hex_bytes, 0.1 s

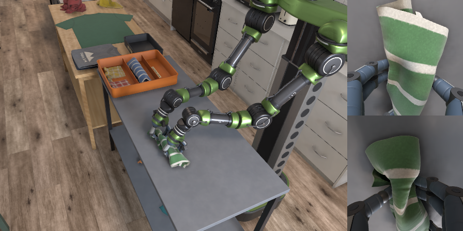R -13 1066 1051, 4 100 -8, 89 0 46, 26, tips 0 -20 142, 12 23 144, -12 22 144. L 57 1066 948, -3 100 8, -86 1 -51, 54, tips 0 36 145, 12 -34 147, -12 -35 147. Base. Camera 1083, 4 65 76, 100 -5 0

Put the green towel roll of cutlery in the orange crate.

800800800800800800CE08007D181680081E80E80081A80F8008008008008008008E0800800800800800800800800800800800800
